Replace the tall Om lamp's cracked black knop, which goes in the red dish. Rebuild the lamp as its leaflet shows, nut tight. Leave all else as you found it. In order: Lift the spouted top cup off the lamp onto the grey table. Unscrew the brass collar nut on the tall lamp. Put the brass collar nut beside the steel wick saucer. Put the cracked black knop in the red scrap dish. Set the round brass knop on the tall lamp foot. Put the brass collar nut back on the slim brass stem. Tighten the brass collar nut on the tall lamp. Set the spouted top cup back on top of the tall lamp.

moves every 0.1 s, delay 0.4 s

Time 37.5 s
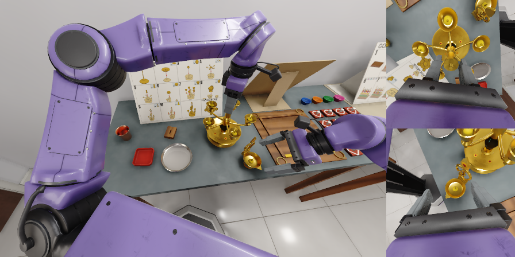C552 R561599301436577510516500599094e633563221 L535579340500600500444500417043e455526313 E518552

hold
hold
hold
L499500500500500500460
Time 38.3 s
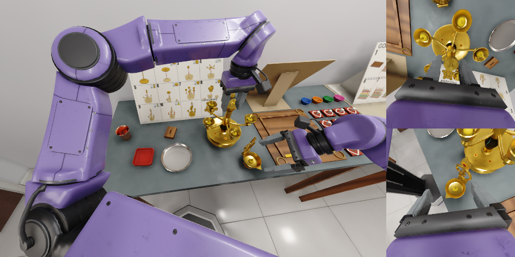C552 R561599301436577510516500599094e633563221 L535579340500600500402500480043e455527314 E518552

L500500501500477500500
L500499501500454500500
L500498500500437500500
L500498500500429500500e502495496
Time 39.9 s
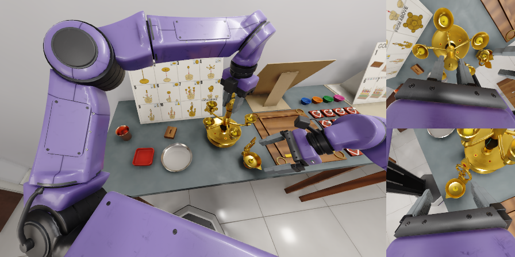C552 R561599301436577510516500599094e633563221 L535579340500600500571500430033e456525312 E518552

L500498501501425500500
L500498501501425500500e504492491
L500498501500425500500
L500498501500424500500
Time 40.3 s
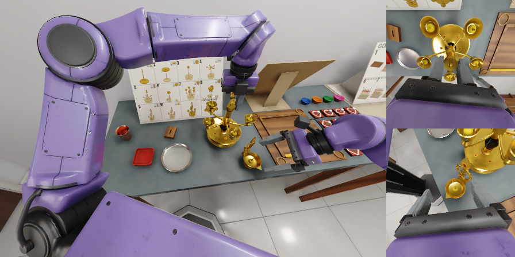C552 R561599301436577510516500599094e633563221 L535579340500600500600500505033e456523310 E518552

L500498501500424500500
L500498501500425500500
L500498501500425500500
L500498501500429501500
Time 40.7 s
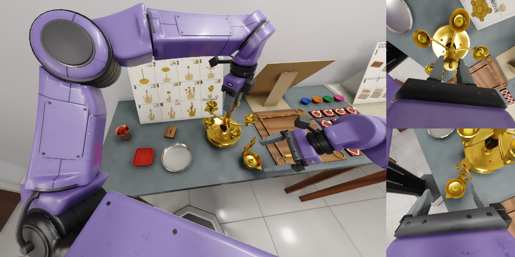C552 R561599301436577510516500599094e633563221 L535579340500600500563500578033e457521308 E518552

L500498501500448500500
L500498501500470500500
hold
hold
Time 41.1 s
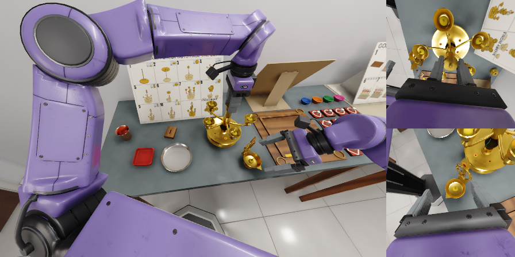C552 R561599301436577510516500599094e633563221 L535578340500600500485500599033e458519306 E518552

hold
hold
hold
L500498501500500500510
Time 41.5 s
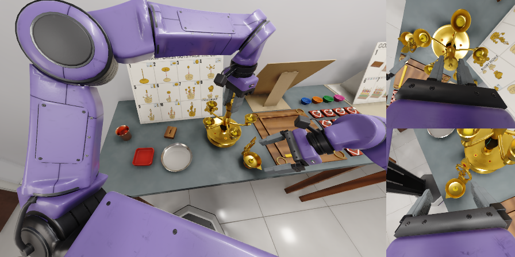C552 R561599301436577510516500599094e633563221 L535578340500600500451500587033e459518305 E518552

hold
hold
L500500499
L500500499500513500500
L500501499500535500500e499501502
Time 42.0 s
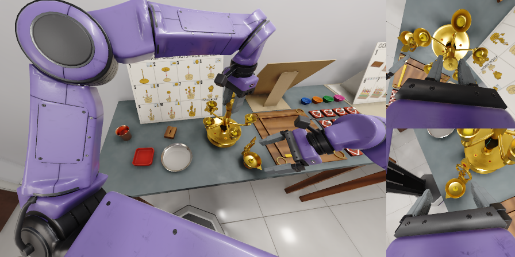C552 R561599301436577510516500599094e633563221 L535578340500600500450500587043e459518304 E518552

L500501500500556500500
L500501500500568500500
L500501500500573500500
L500500500500574500500
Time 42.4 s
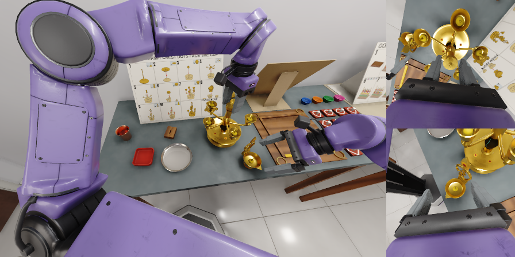C552 R561599301436577510516500599094e633563221 L535578340500600500456500590043e459518304 E518552

L500501500500575500500
L500500500500575500500
L500501500500575500500
L500500500500575500500
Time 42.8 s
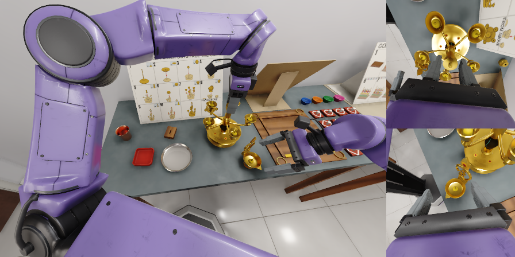C552 R561599301436577510516500599094e633563221 L535578340500600500528500596043e458520306 E518552

L500500500500575500500
L500500500500575500500
L500500500500575499500e497502503
L499500500500575499500
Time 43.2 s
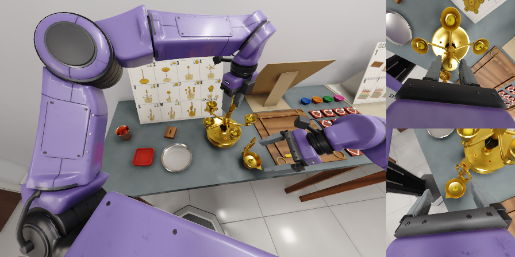C552 R561599301436577510516500599094e633563221 L535579340500600500590500544043e457522309 E518552

L499500500500575500500
L500500500500575500500
L500500500500575500500
L500500500500575500500
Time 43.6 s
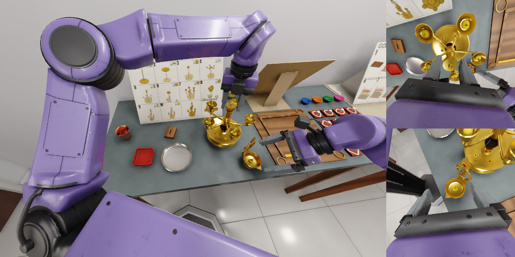C552 R561599301436577510516500599094e633563221 L535579340500600500593500463043e456524311 E518552

L500499500500575500500
L500499500500575500500
L500500500500575500500
L500500500500575500500
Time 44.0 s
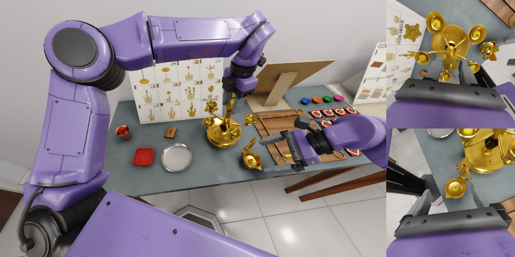C552 R561599301436577510516500599094e633563221 L535579340500600500535500406043e456525312 E518552

L500500500500575500500
L500500500500575500500
L500500500500563500500
L500500500500541500500
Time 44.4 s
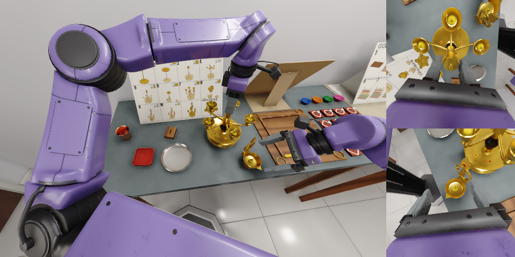C552 R561599301436577510516500599094e633563221 L535579340500600500454500411043e455526313 E518552

hold
hold
hold
hold
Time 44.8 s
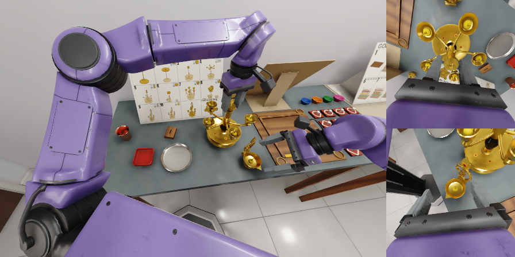C552 R561599301436577510516500599094e633563221 L535579340500600500405500468043e455527314 E518552

L499500500500500500460
L499500500500500500460
L500500500500500500462
hold
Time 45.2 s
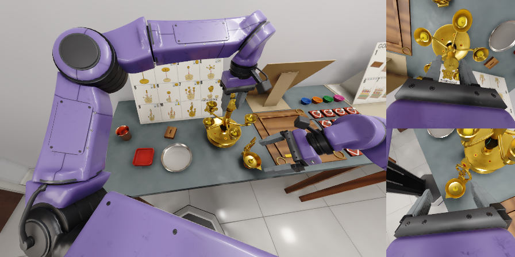C552 R561599301436577510516500599094e633563221 L535579340500600500402500479043e455528314 E518552

L501500500500496500500
L501499500500476500500
L501499500500454500500e501496496
L501498500500437500500
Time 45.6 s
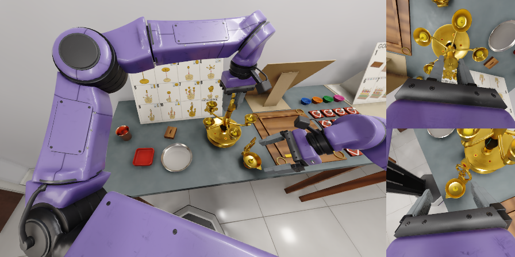C552 R561599301436577510516500599094e633563221 L535579340500600500402500479033e455527314 E518552

L501498500500429500500
L501498500500426500500
L501498500500425500500
L501498500500424500500
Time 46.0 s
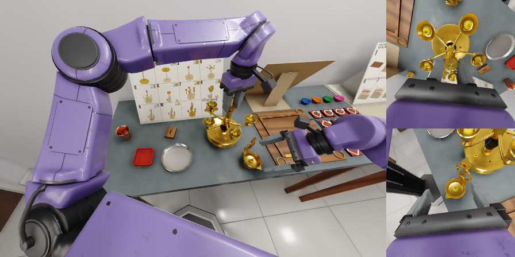C552 R561599301436577510516500599094e633563221 L535579340500600500412500452033e455527314 E518552

L501498500500424500500
L501498500500424500500e502494495
L501498501500424500500
L501498501500424500500
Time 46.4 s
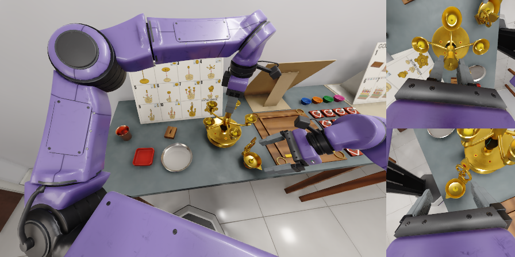C552 R561599301436577510516500599094e633563221 L535579340500600500474500403033e456526313 E518552

L501498501500424500500
L501498501500424500500
L501498501501424500500
L501498501501424500500
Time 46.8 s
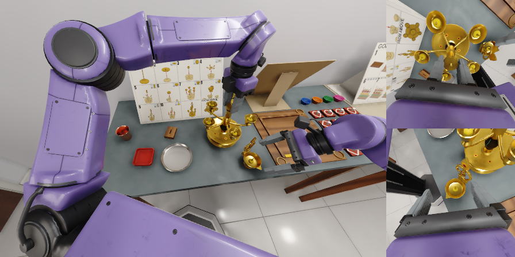C552 R561599301436577510516500599094e633563221 L535579340500600500555500416033e456525312 E518552

L501498501501424500500e503493492
L501498501501424500500
L500498501501424500500
L500498501500424500500
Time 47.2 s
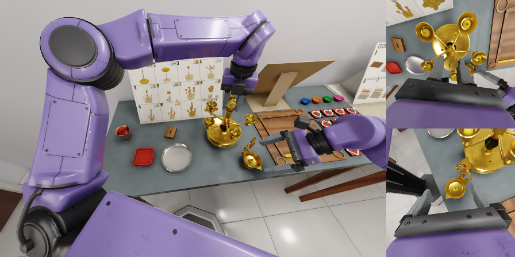C552 R561599301436577510516500599094e633563221 L535579339500600500599500484033e456524311 E518552

L500498501500424500500
L500498501500425500500
L500498501500425500500
L500499500500425500500e506491489
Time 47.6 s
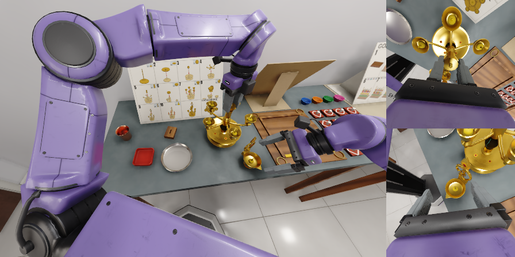C552 R561599301436577510516500599094e633563221 L535579339500600500571500571033e457521308 E518552

L500499500500429500500
L500499500500448500500
hold
L499500500500488500500
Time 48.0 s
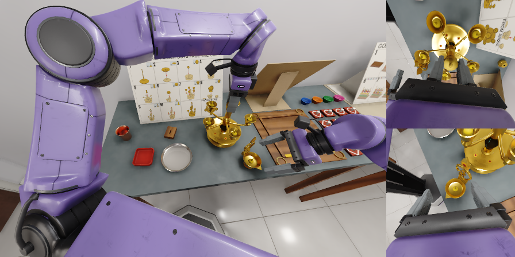C552 R561599301436577510516500599094e633563221 L535578340500600500505500600033e458520307 E518552

hold
hold
hold
hold
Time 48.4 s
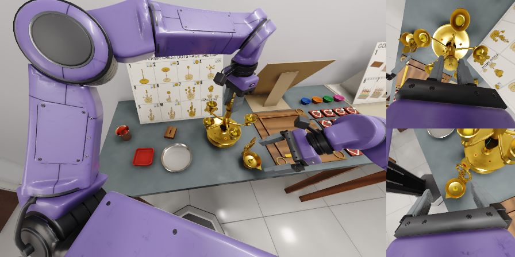C552 R561599301436577510516500599094e633563221 L535578340500600500453500588033e459518304 E518552

L500490500
L500481500
L499470498500501500500
L498466495500505500500
L493471485500518500500
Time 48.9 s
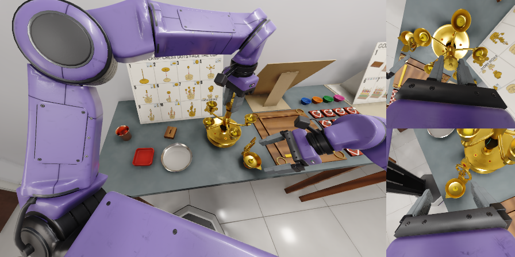C552 R561599301436577510516500599094e633563221 L535578340500600500451500587033e459518304 E518552

L487481473500531500500
L482496464500542501500
L479510459500548501500
L478526457500551501500
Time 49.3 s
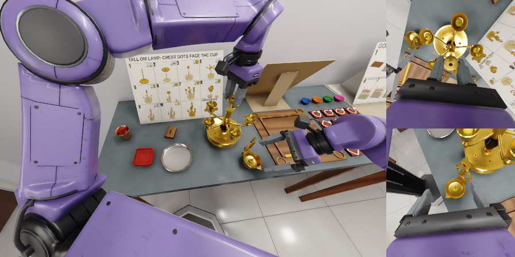C552 R561599301436577510516500599094e633563221 L535569339500600500454500589033e459516302 E518552

L479538456499551500500
L480548458499548500500
L481554461499545500500
L482558464500541500500
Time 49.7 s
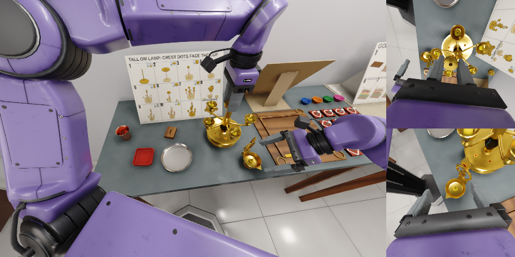C552 R561599301436576510516500599094e633563221 L529568328500600501497499600033e452513300 E518552

L483561467500538500500
L485563469500535500500
L487563472499532500500
L489559477499525500500
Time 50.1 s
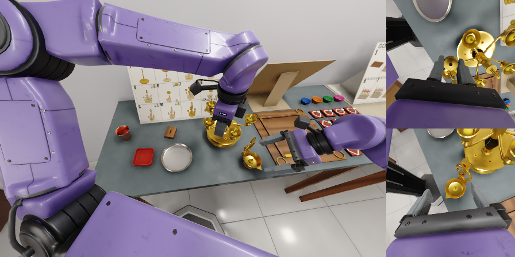C552 R561599301436576510516500599094e633563221 L523584315500600500549500587033e442515303 E518552

L492553483499518500500
L495544490500511500500
L497535495e511508508
L499525498e509505505
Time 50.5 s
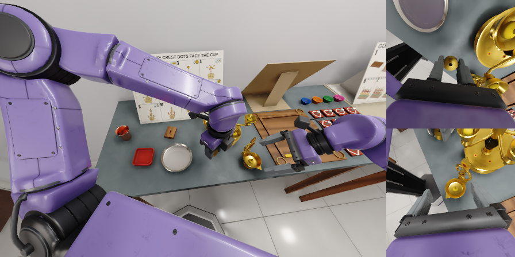C552 R561599301436577510516500599094e633563221 L518604305500600500578500562033e439520308 E518552

L499517499e507504503
L500510499e503502502
L500505500e501501501
hold
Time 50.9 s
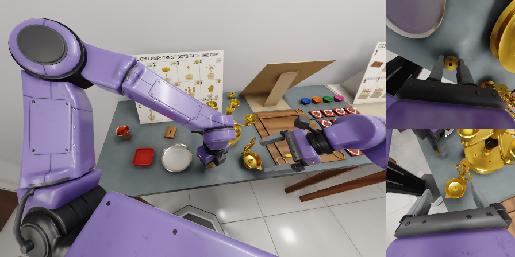C552 R561599301436577510516500599094e633563221 L517618302499600500585500552033e443524313 E518552

hold
L500500500500500500523
hold
hold
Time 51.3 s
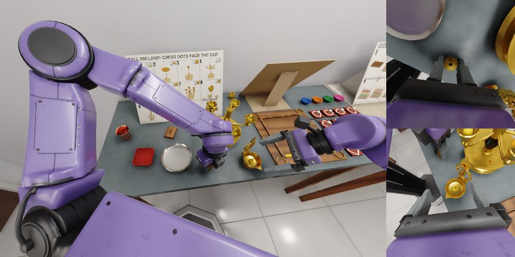C552 R561599301436577510516500599094e633563221 L517622302500600500586500552033e445525314 E518552

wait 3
L500499500
L500491500
L500479500500501500490
L500462502502505500500
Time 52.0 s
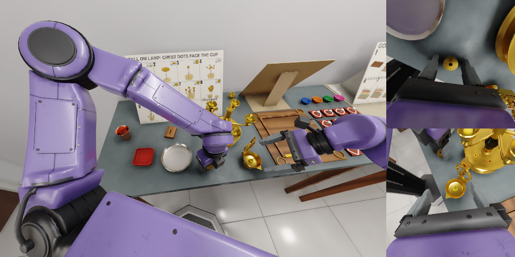C552 R561599301436577510516500599094e633563221 L517622302500600500586500552056e445525314 E518552

L500448504505510501500
L502437508509521502500
L505433514514531503500
L510434524518539503500
L515439534521544503500
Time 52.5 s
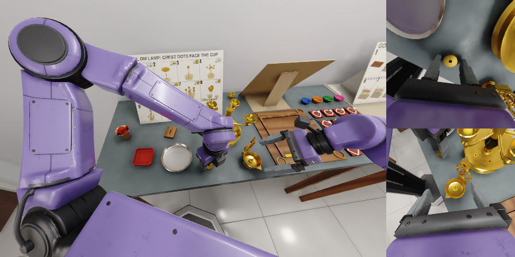C552 R561599301436577510516500599094e633563221 L517616302500600501586500551046e442524312 E518552

L521447546522546501500
L525456553522546500500e494494492
L526468554520541499500e494500499
L524478549517535498500e495504504
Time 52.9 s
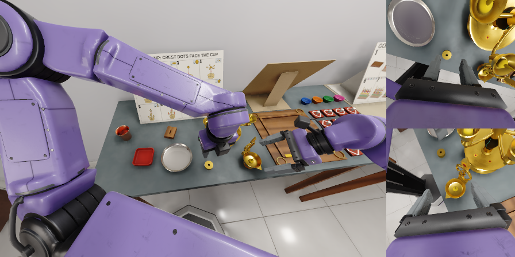C552 R561599301436576510516500599094e633563221 L518596306500599514597497524046e438516305 E518552

L518487538513525498500
L513493527509517498500
hold
L504499507
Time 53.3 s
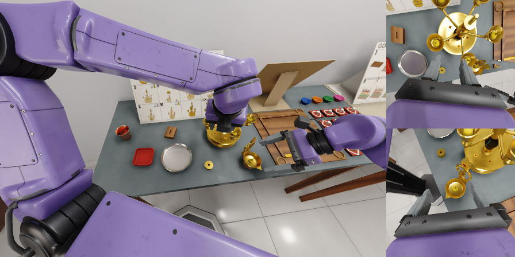C552 R561599301436577510516500599094e633563221 L525581321512593534596497473046e436514301 E518552

L501500502501502499500
L500500501
hold
L500500500
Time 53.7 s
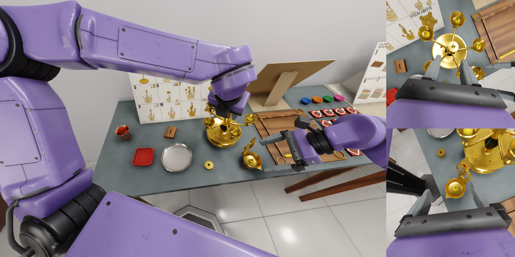C552 R561599301436577510516500599094e633563221 L530577332522589540587500451046e435515303 E518552

hold
hold
hold
L502507503
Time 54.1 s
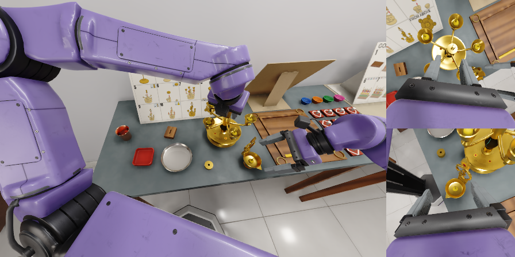C552 R561599301436577510516500599094e633563221 L531577332524588541587500450046e435516303 E518552

L504514507
L506524511
L508530514
L508530514
L508527513
L506523510
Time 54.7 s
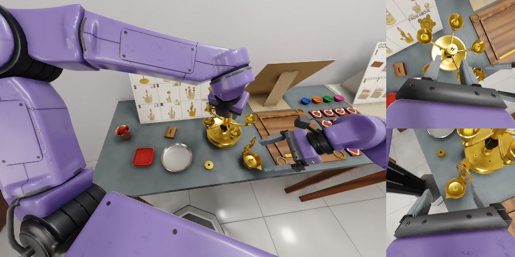C552 R561599301436577510516500599094e633563221 L531579333524588541587500450046e436516304 E518552

L505519509
L504516507
L503512506
L502508504
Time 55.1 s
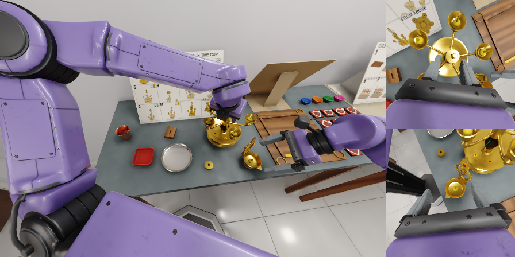C552 R561599301436577510516500599094e633563221 L534588337523588541587500450046e440519308 E518552

L501504502
hold
hold
hold
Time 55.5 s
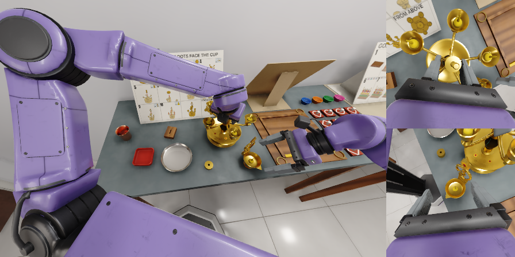C552 R561599301436577510516500599094e633563221 L535594340524588541587500450046e442521310 E518552

L500500500500500500460
L500500500500500500460
L500500500500500500465
hold
hold
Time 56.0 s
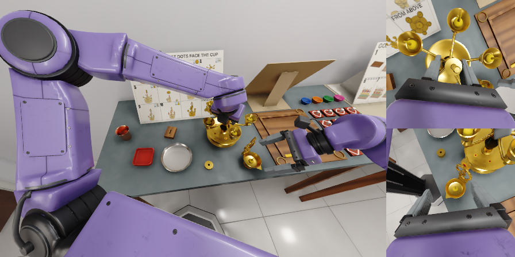C552 R561599301436577510516500599094e633563221 L536595340524588541587500450046e443522310 E518552

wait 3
L500492499
L500483500
L500471500
L500460499
L500455499
L500453499
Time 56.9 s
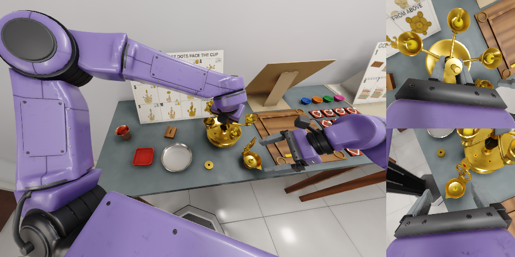C552 R561599301436577510516500599094e633563221 L535595340524588541587500450029e443522310 E518552

L500450499
R500498500500500500468 L500450499
R501492501500502500500 L499451499
R501484504500505500500 L498454500
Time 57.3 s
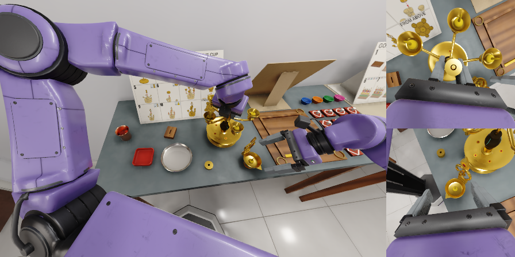C552 R561599301436577510516500599094e633563221 L535585340523589540587500450029e441520308 E518552

R490476513501514500500 L492456505
R477470523501523501500 L486459511
R464468531501532501500 L478463518
R457468536502539502500 L472467523
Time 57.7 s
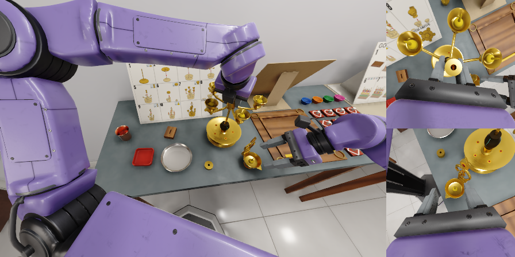C552 R561598301436576510516500599062e633563221 L535571340523589540587500450029e440516305 E518552

R455472538502544502500e489471535 L469469526
R456477538503547502500 L469470526
R460484535504548502500 L469469526
R465491531504549502500 L469470526
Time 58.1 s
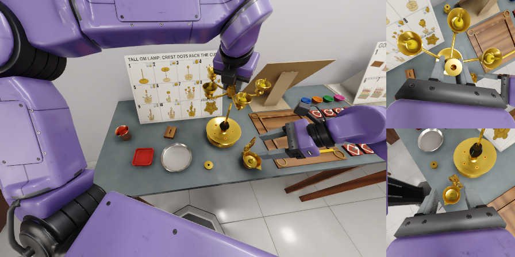C552 R556590308440576523536500593062e632559224 L532558343523589540586500450029e437515302 E518552

R471501527504549502500 L469470526
R476509524505550502500 L469470526
R482517519505549501500 L469470526
R487522515505547501500 L469470526
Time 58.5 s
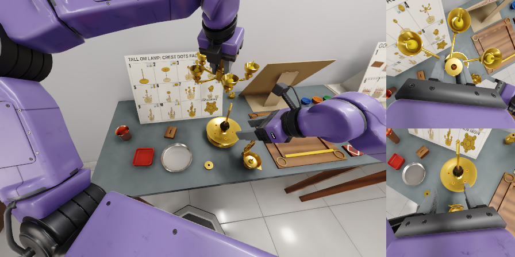C552 R542583320458576550576499564062e628548236 L522549352524588540586500450029e432515301 E518552

R492524510505541500500 L469470526
R496523506504533500500 L469470525
R499519502503524500500 L471471523
R500514500502517500500 L474473521
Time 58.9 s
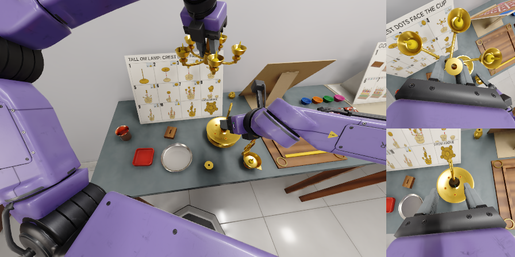C552 R534585328490574567599499516062e613533252 L513541361524589540586500450029e428515301 E518552

R501509499 L480478516
L486484512
L492489506
hold
